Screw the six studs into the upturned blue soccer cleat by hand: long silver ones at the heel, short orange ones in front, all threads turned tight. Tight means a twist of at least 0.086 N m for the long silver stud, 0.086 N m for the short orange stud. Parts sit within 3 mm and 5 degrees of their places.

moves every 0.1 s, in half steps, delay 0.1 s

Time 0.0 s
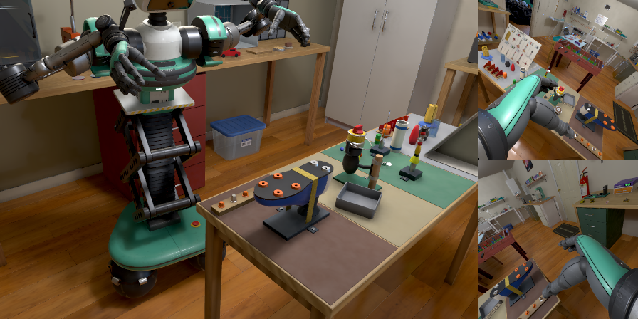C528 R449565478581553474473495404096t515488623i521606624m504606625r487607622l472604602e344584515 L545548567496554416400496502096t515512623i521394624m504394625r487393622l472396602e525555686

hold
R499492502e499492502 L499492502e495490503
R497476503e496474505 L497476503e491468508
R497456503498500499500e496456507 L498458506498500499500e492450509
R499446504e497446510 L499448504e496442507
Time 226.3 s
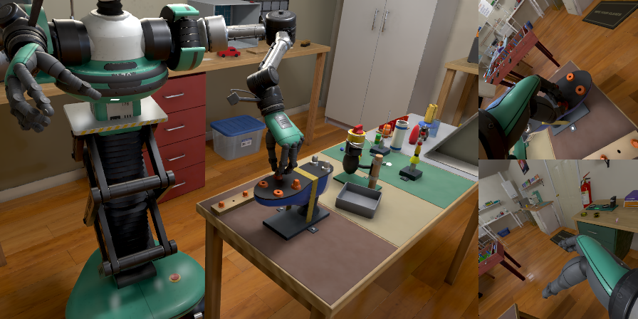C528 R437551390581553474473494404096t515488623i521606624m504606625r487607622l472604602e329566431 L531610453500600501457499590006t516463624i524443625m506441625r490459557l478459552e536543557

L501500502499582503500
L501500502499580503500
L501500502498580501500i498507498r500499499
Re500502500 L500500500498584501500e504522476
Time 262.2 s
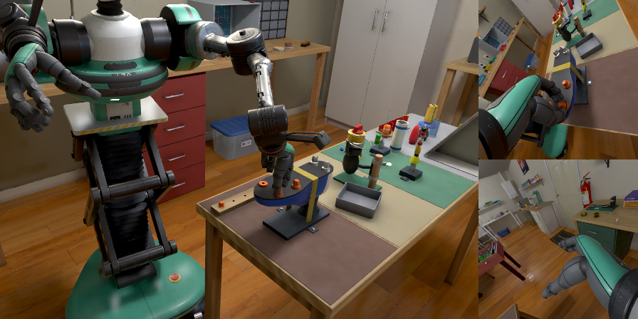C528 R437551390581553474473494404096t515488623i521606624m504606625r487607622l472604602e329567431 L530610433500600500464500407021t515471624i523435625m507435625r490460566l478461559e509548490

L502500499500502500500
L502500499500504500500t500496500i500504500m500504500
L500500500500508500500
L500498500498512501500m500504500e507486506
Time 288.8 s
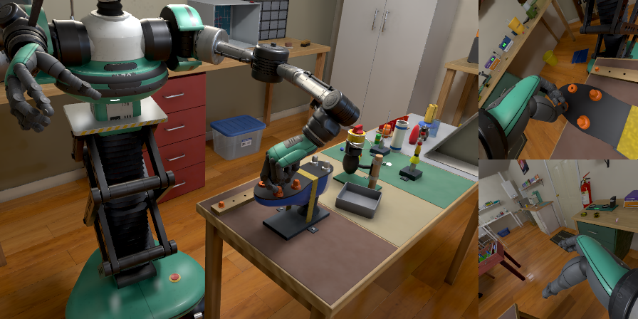C528 R437551390581553474473494404096t515488623i521606624m504606625r487607622l472604602e329567431 L530610433499600500599501510002t522461623i524445624m506443624r490458556l478459551e525559508

L500476500t500501500i500498500m500498500
L499464503502492499500t500502500i500497500m500497500e508478512
L493458508502482499500t497509501i500490501m500491501r500500503l500501501
L476458524500468500500t495512501i500488501m500490501r500501504l500502505
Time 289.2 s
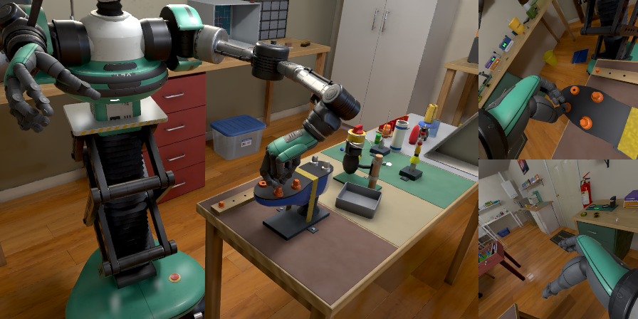C528 R437551389581553474473494404096t515488623i521606624m504606625r487607622l472604602e329567431 L529605433499600500599501514006t522463623i524443624m506440624r490459557l478459551e527555511

L458464544500456500500t495511501i500489501r500501507l500501504
L445476561500444500500t496507501
L435490568500436500500m500498500r500500504l501500502
L427508571500430500500r500500502e519490637
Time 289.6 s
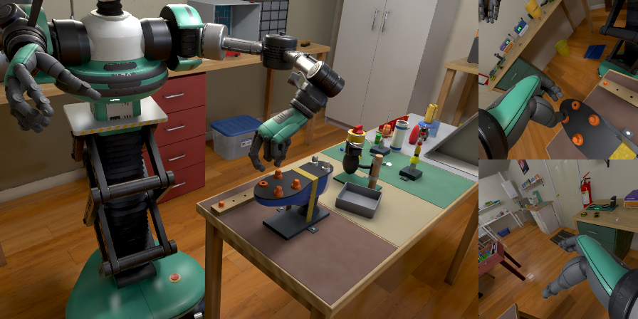C528 R437551390581553474473494404096t515488623i521606624m504606625r487607622l472604602e329567431 L521599443500600500589500546029t516475624i524431625m506431625r490460563l478460555e536554536

L425524572501428502500r500500502l500500502
L431546565501426502500l500500502
L438566557501426502500
L449580548499426503500
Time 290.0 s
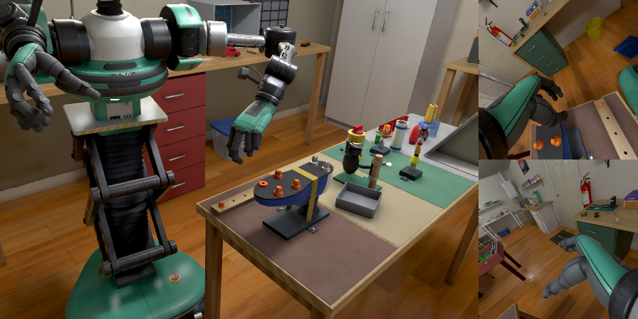C528 R437551390581553474473494404096t515488623i521606624m504606625r487607622l472604602e329567431 L506606456501600501554499584031t516476625i524431625m506430625r490460566l478460558e536553559

L459588539499426503500l500500501
L467592529500426500500
L474588521500428500500
L484576512500436500500l501501501
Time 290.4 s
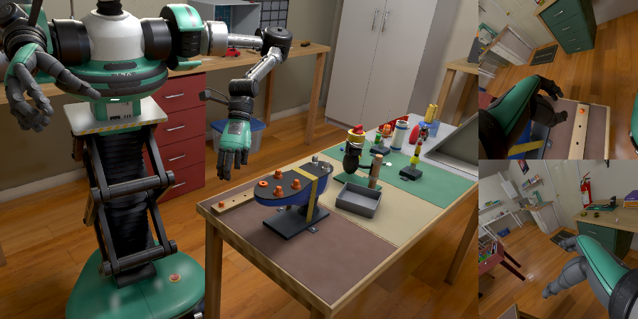C528 R437551390581553474473494404096t515488623i521606624m504606625r487607622l472604602e329567431 L498624464500600501505499600031t516476625i524431625m506430625r490460566l478460559e535558562

L492562506499446498500
L496544502499462498500e504520470
L498526501499478498500
L502512499500490500500
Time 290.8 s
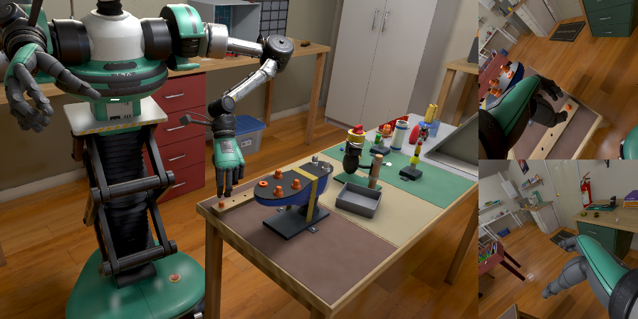C528 R437551389581553474473494404096t515488623i521606624m504606625r487607622l472604602e329567431 L496636465499600500473499596031t516476625i524431625m506430625r490460566l479461560e535563558

L501508502500496500500
L500504500
hold
hold
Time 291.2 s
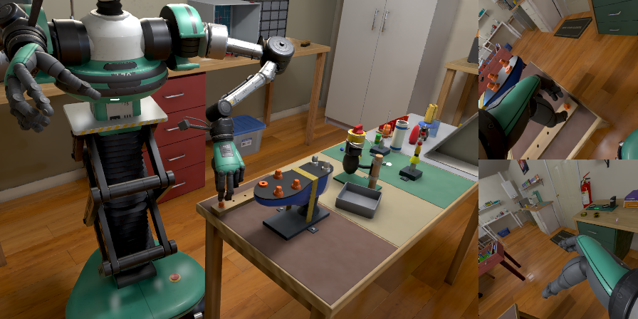C528 R437551390581553474473494404096t515488623i521606624m504606625r487607622l472604602e329567431 L496638465499600500468500595031t516476625i524431625m506430625r490460566l479461560e535563556

L500516500t499498500i500502500m500501501
L498530501t499494500i500505500m500504501
L498532501
L500526500t500494500i500505500m500506500
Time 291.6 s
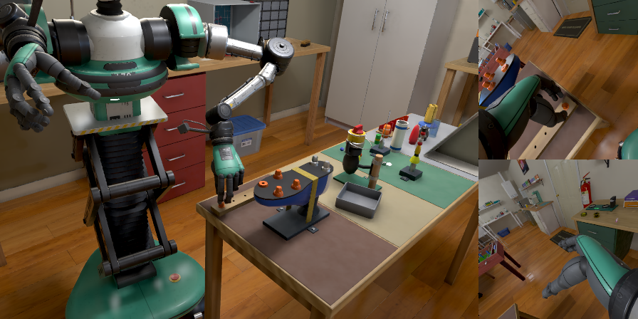C528 R437551390581553474473494404096t515488623i521606624m504606625r487607622l472604602e329567431 L496642465499600500468500595025t515473625i524434625m506432626r490460566l479461560e535565555

L500516500t500495500i500505500m500506500
L500508500t500495500i500505500m500506500
Lt500495500i499505500m500506500
Lt500495500i499505500m500506500
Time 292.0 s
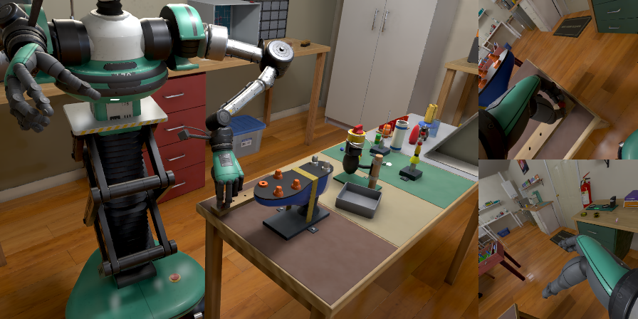C528 R437551390581553474473494404096t515488623i521606624m504606625r487607622l472604602e329567431 L496645465500600500468500595012t515467625i524440625m506439626r490460566l479461560e535566554

Lt500497499i499501500m500502499
Lt501493498i500502499m500504498r500499498l500499498
L500494500t501491496i500503498m500504496r500500497l501500497
L500484500t501490496i499504498m500506497
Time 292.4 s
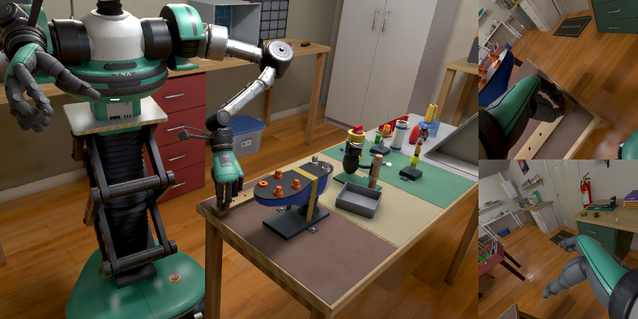C528 R437551390581553474473494404096t515488623i521606624m504606625r487607622l472604602e329567431 L496645465500600500468500595009t515465625i523442625m506441626r490460565l479461559e535566554

L500470500r500500497l501500497
L500464500t500491497i499504499r500500497
L500474500l500500498
Lr500500497l500500498
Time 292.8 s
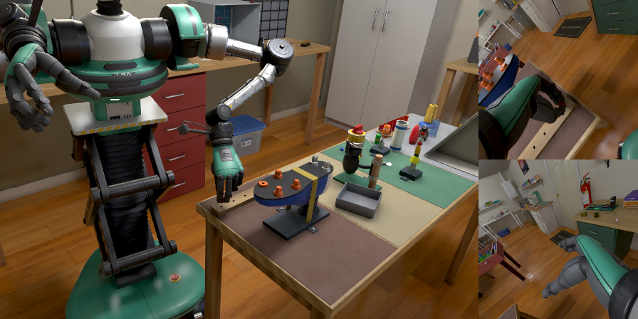C528 R437551390581553474473494404096t515488623i521606624m504606625r487607622l472604602e329567431 L496639465500600500468500595007t516463624i523442625m506441625r490460561l479461555e535564556

hold
Lr500499497l500499498
L500496500500498500500
L500484500500492500500
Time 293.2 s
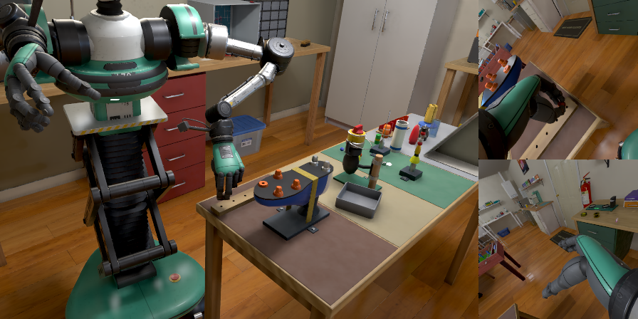C528 R437551389581553474473494404096t515488623i521606624m504606625r487607622l472604602e329567431 L496639465500600500468500595007t516463624i523443625m506441625r490460558l479460553e535564556

L502466499500486500500t499491498r499499499l500499498
L506448495499472498500
L511438490499460498500e504488471
L515428484499448498500t500490497m499507498r500499499l500499499e504488452
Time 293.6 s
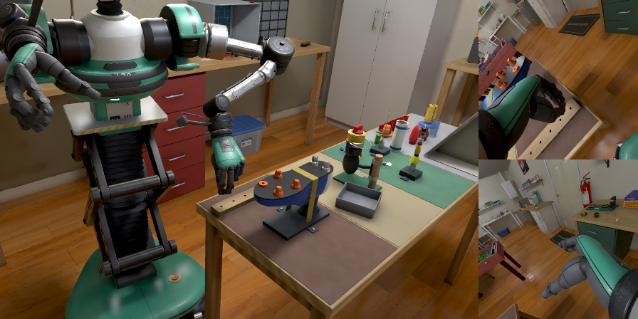C528 R437551390581553474473494404096t515488623i521606624m504606625r487607622l472604602e329567431 L497631465500600499454501589007t515463624i523443625m506441625r490459557l478459551e536563554

L521422479501438497500t500488496i499504499m499508497e504488437
L524418476501434497500t500487495i499505498r500499499e500488423
L528420474500432496500t500486495i499506498m500508496r500499499e498484419
L532424470502432495500t500486495i499507498m500509496
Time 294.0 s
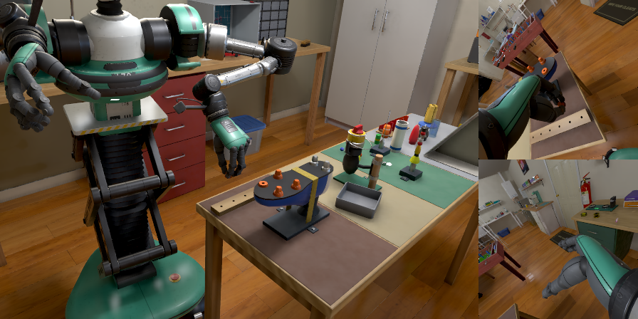C528 R437551390581553474473494404096t515488623i521606624m504606625r487607622l472604602e329567431 L502615460501600499421502561006t515463624i523443625m506441626r490458556l478458551e536560540

L536428463503432497500
L542440456503432497500e484466419
L550456450503432497500e479446422
L555476448502432495500e475442428
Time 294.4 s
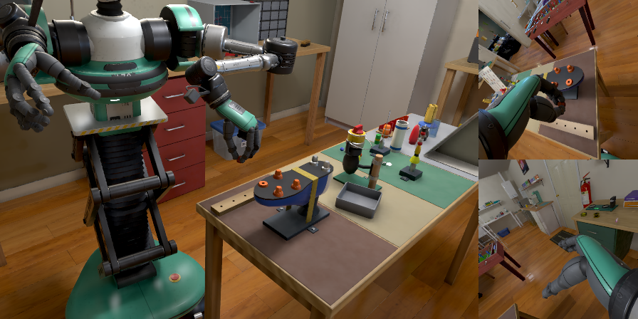C528 R437551390581553474473494404096t515488623i521606624m504606625r487607622l472604602e329567431 L510601453503600501402503517005t515463624i524444625m506441626r490457556l478458550e533553523

L555496448503434497500e467448429
L546510457501444497500e467460438
L534516469501456497500e472470454
L517520485501472497500e481486469
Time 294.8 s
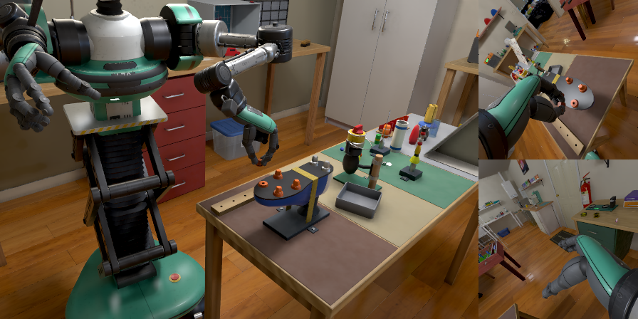C528 R437551389581553474473494404096t515488623i521606624m504606625r487607622l472604602e329566431 L520601443504600505404505474005t515463624i524444625m506441626r490457556l478458550e526544510

L506514495499484498500e490494483
L502508499499492498500t500489496i499505498m500508496e495494494
L501504502t499491497i499503499m500507497e497490497
L500502500e497486497
